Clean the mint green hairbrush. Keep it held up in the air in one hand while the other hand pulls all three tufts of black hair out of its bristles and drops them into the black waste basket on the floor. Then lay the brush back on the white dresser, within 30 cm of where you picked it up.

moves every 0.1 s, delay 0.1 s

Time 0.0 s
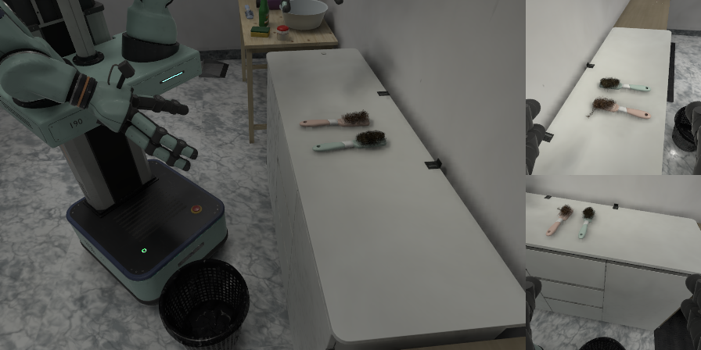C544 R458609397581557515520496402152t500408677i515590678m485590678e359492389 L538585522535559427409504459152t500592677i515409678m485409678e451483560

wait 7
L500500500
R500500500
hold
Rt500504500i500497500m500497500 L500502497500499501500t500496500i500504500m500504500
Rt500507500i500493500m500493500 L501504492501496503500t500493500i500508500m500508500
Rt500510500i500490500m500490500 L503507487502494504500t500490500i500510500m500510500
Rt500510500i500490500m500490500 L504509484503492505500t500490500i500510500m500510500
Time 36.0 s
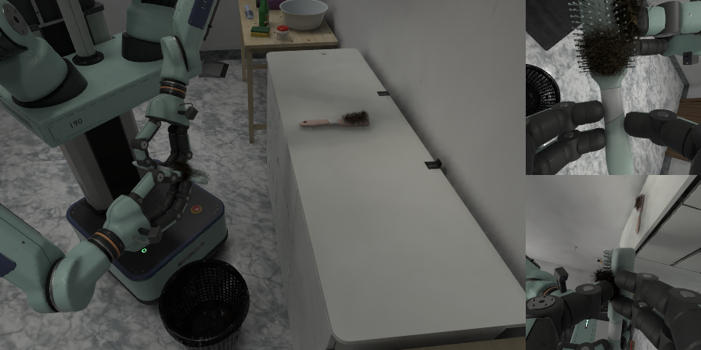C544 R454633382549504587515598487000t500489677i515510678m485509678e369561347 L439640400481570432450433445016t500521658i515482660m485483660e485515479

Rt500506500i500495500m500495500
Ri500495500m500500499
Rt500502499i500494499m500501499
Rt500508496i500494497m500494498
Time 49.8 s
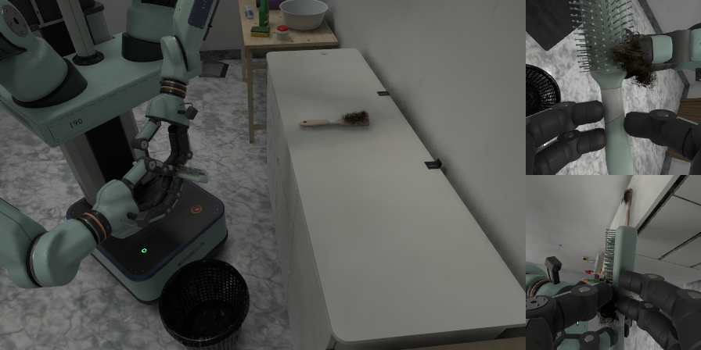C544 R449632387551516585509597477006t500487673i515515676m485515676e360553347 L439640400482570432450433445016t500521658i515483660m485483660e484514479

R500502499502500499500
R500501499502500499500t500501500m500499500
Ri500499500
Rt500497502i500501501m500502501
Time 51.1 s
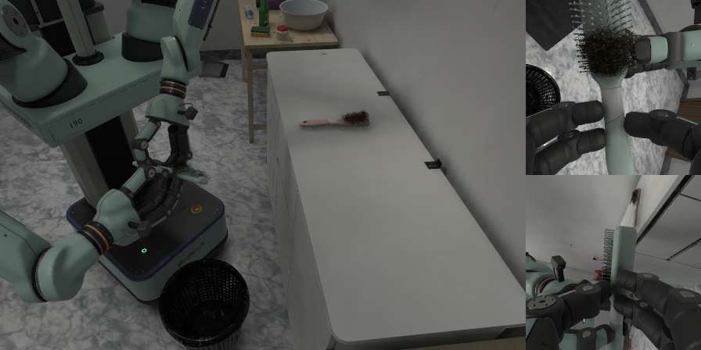C544 R449633385550509586512598483002t500487678i515512679m485511678e360560346 L439640400481570432450433445016t500521658i515483660m485483660e484515479

R500501499503500498500t500510496i500492498
Rt500508497i500493498m500495498
Rt500505498
Rt500501500i500499500m500499500
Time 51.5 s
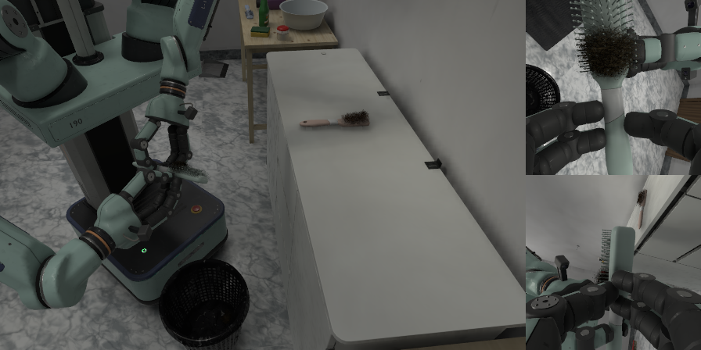C544 R449634385550503587515598488000t500494674i515507677m485507677e360564345 L439640400481570432450433445016t500521658i515483660m485483660e484515479

Rm500501500
Rm500500499
Rt500499500i500501500m500501500
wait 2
R499500500t500502499i500498499m500498500
R497498496t500503499i500497499
R495496492t500504499i500496499m500497499
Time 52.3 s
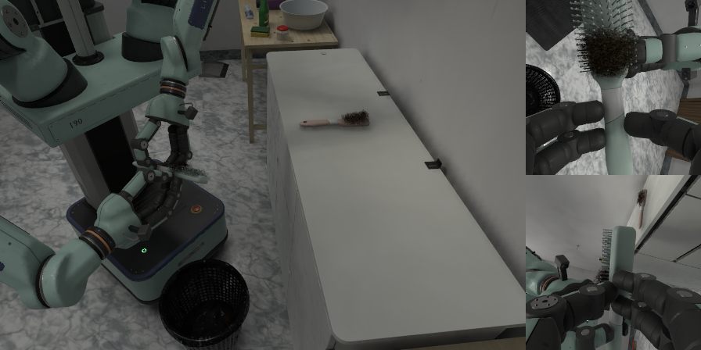C544 R448634385549503587515598488000t500494675i515508677m485508677e360564345 L439640400481570431450433445016t500521658i515483660m485483660e484515479

R492492489498500501500t500501500i500498500m500499500
R491489488496501502500t500499500i500499500m500500501
R492487490493502504500t500500501m500499500
R493485492491502506500t500501500m500499500
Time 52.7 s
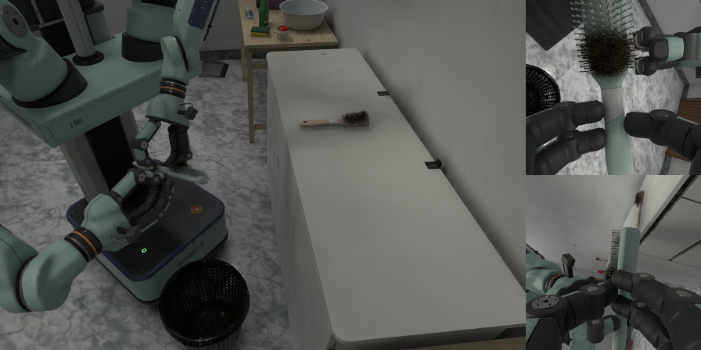C544 R446631381550507586513598485000t500494675i515507678m485508678e358560346 L439640400481570432450433445016t500521658i515483660m485483660e484515479

R493484494489502506500
R493484494489502506500
R493485494489502506500
R494485494489502506500
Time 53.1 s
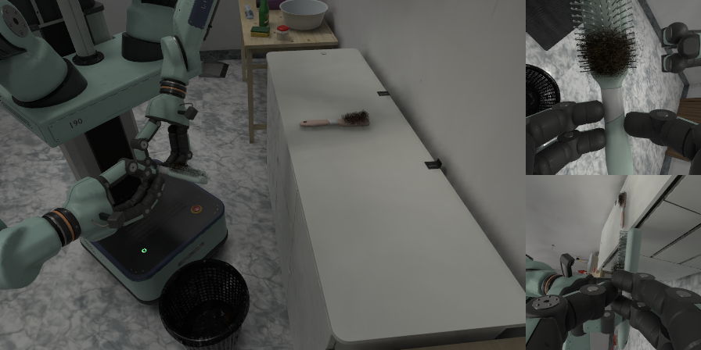C544 R442624378552525582503595469000t500494676i515507678m485508678e355543350 L439640400481570432450433445016t500521658i515483660m485483660e484515479

R495487495491502505500
R496490496493501504500
R497495498
hold
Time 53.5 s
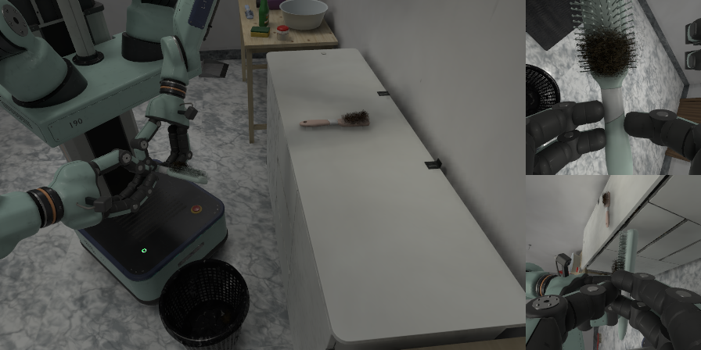C544 R440620375551539577496590457000t500494676i515507678m485508678e353529355 L439640400481570432450433445016t500521658i515483660m485483660e484515479

R500500500500500500500
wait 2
Rt500498500i500501500m500501500
Rt500487501i500512501m500512501
Rt500477501i500521501m500523501
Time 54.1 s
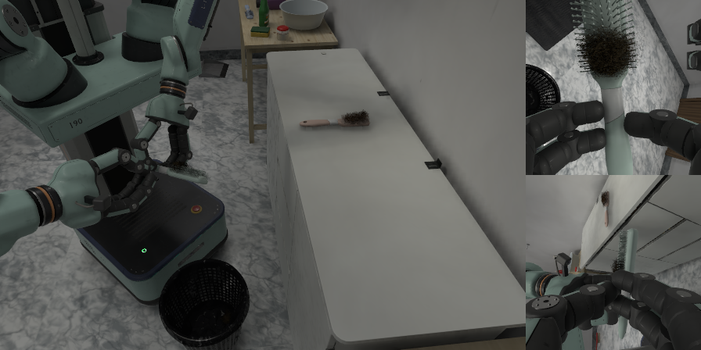C544 R440620375551539577496590457000t500492676i515508678m485509678e353528356 L439640400481570432450433445016t500521658i515483660m485483660e484515479

Rt500474500i500521500m500525500
Rt500481500i500518500
hold
hold
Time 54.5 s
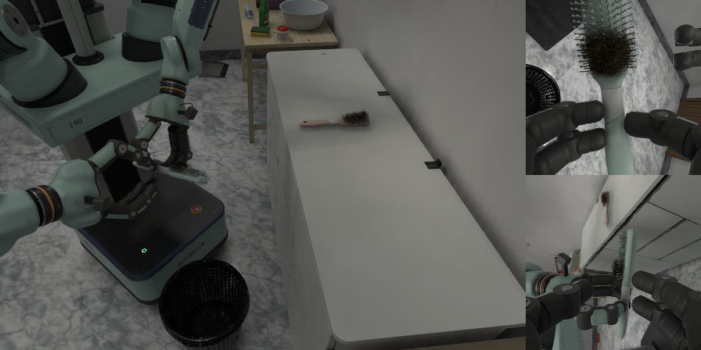C544 R440620375551539577496590457045t500465677i515532678m485534678e353528356 L439640400481570432450433445016t500521658i515483660m485483660e484515479

hold
R501500502498501501500
R503501505494501503500
R504501508491502505500
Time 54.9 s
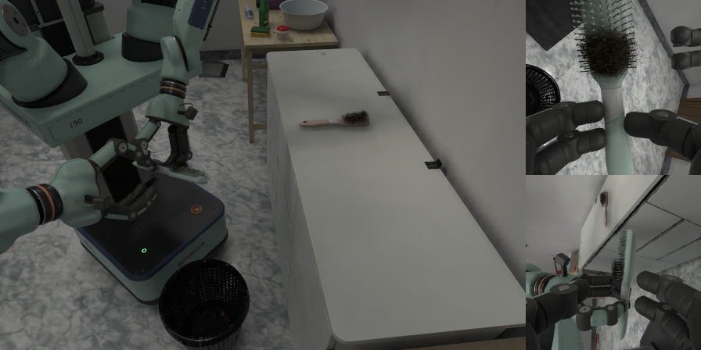C544 R440620376552540576495590456050t500463677i515535678m485536678e353528356 L439640400481570432450433445016t500521658i515483660m485483660e484515479

R506501511488503506500
R506502511487503507500
R507502512487503508500
R507502512487503508500
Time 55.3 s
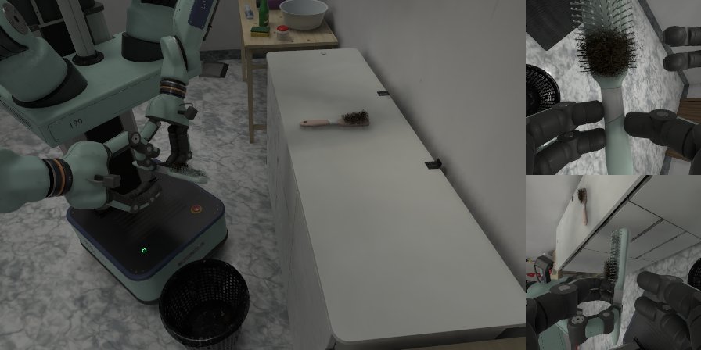C544 R443621380550557565485580442050t500463677i515535678m485536678e356517363 L439640400481570432450433445016t500521658i515483660m485483660e484515479

R507501512486503507500
R506502511486502507500
R506502511487503508500
R507502512487503508500
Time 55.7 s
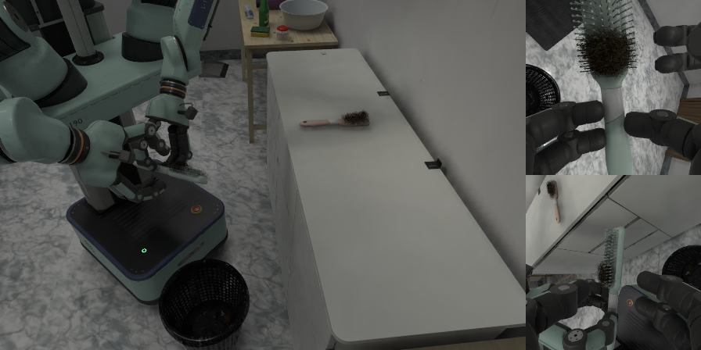C544 R445623384546572553476567430050t500463677i515535678m485536678e360507372 L439640400481570432450433445016t500521658i515483660m485483660e484515479

R507502512487503507500
R507505512487502507500
R508510511488502506500
R509514510490502505500t500504500i500497500m500497500
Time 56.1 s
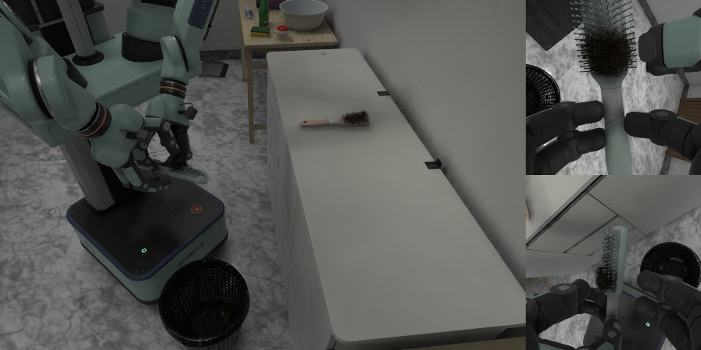C544 R448625389538586535466548419050t500463677i515535678m485536678e366499381 L439640400481570432450433445016t500521658i515483660m485483660e484515479

R509516510492502505500t500504499i500497499
R508515509493502504500t500501500i500498500m500499500 Lt500487493
R507514508493502503500t500503500i500496500m500497500
R505510506495501503500t500501500i500499500m500499500
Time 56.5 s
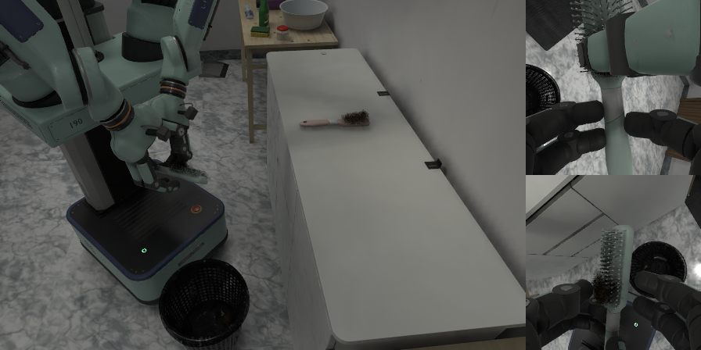C544 R452632392534591524461536416045t500466676i515533678m485533678e376497387 L439640400481570432450433445016t500521658i515483660m485483660e484515479

R503505503t500509498i500493499m500493499
R501501501499500500500t500501500i500499500m500499500
Ri500499500m500499500
R499500500t500506499i500495499m500495499
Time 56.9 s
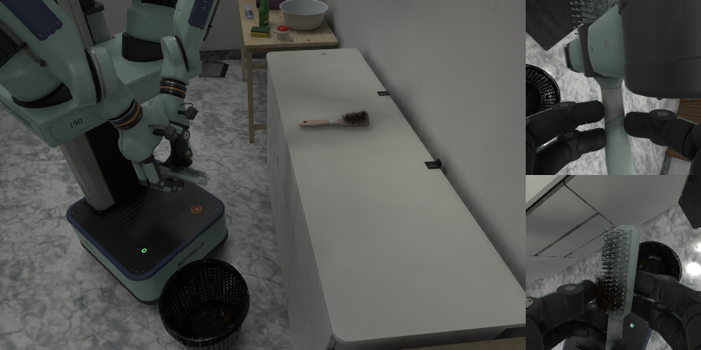C544 R453634393532593520459533415036t500471676i515528678m485529678e381497389 L439640400481570432450433445016t500521658i515483660m485483660e484515479

Rt500501500i500500501m500499500
Rt500503500i500498500m500498500
Rt500498501i500502501m500501501
Rt500502501i500497500m500498501
Rt500504500i500495500m500494500
Rt500505500m500495500
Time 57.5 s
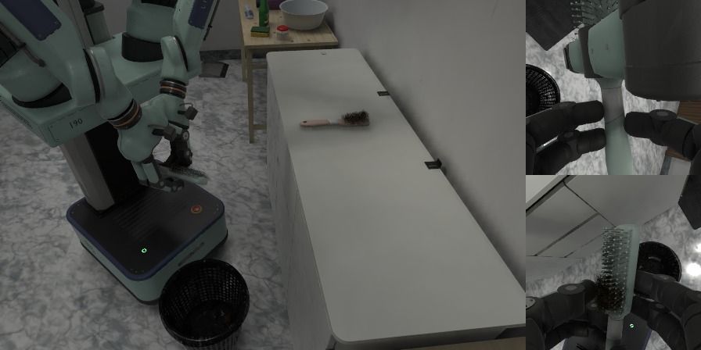C544 R453634393532592520460533415034t500471676i515528678m485528678e380497389 L439640400481570432450433445016t500521658i515483660m485483660e484515479

Rt500506500i500499500m500495500
Rt500503499i500497499m500498499
Rt500511496i500491497m500492497
Rt500518493i500485495m500486495
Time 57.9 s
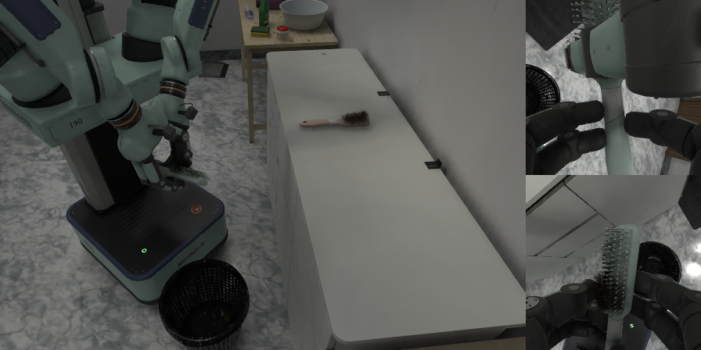C544 R453634393532592520460533415030t500473678i515526679m485525679e380497389 L439640400481570432450433445016t500521658i515483660m485483660e484515479

Rt500523491i500482494m500482494
Rt500523491
hold
R500499500501500500500m500484495 Li500511494m500513493
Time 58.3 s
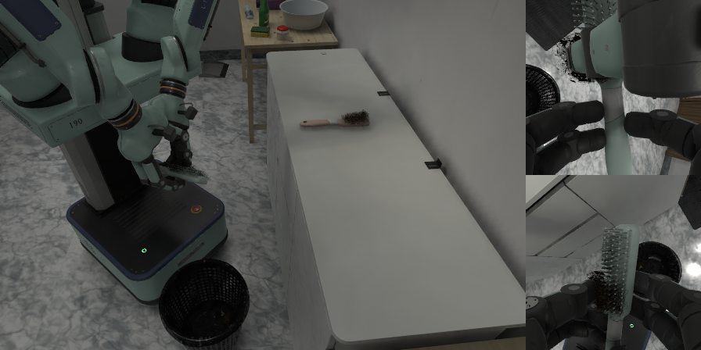C544 R453634393532592520460533415027t500474677i515523678m485522678e380497389 L439640400481570431449433445016t500521658i515483660m485483660e484515479

R499499499504499498500
R498499497508498496500
R497499496511498494500
R497499496513497493500e480518471
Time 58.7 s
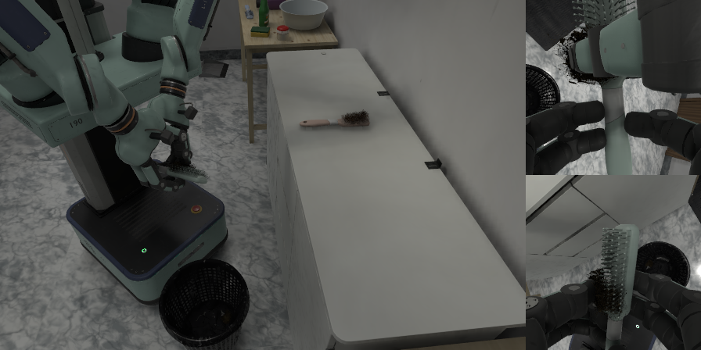C544 R453633393534590526462539416026t500474677i515523677m485522678e377499385 L439640400481570431449433445016t500521659i515483659m485483660e484515479

R498498496514497492500e482520472
R498498495515497492500
R497499494516497492500
R497500494516497491500 Li500509496m500512494
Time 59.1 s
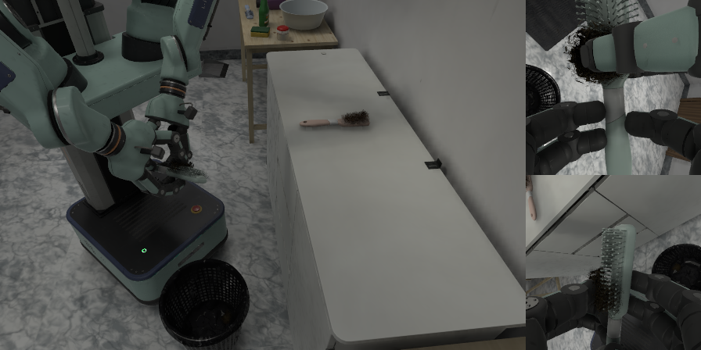C544 R452633392543578546471560425025t500474677i515522677m485522678e370507373 L439640400481571432449433445016t500522659i515484659m485483659e484514478

R497500495516496491500
R497500495516496491500
R497500494515497491500
R497500494514497491500
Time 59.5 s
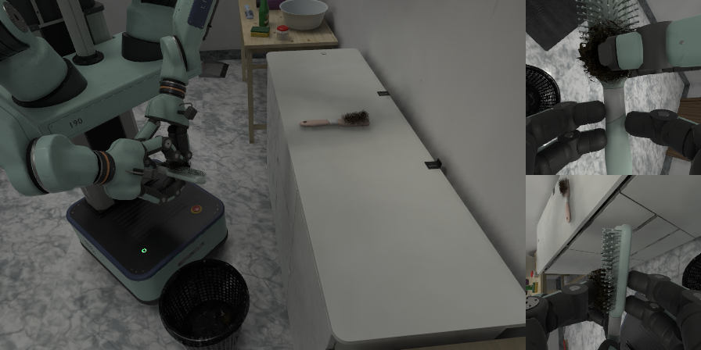C544 R451632391548560564483578439025t500475676i515522677m485522678e364520362 L439640400481571432449434445016t500522659i515484659m485483659e484514478

R497500494514497492500
R497501495513497493500
R498501495512498494500
R498501495510498494500
